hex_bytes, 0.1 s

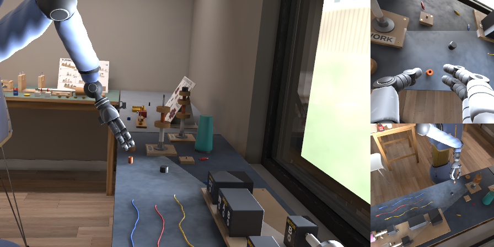R -207 449 1516, 58 80 -13, 16 -26 -95, 49, tips 0 -36 176, 15 35 178, -15 35 178. Base. Camera 529, 2 22 97, 100 -7 0

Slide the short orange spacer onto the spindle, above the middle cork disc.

7EB7FB866800800800BF680086B7FF8007997FF80078F7FF800800800
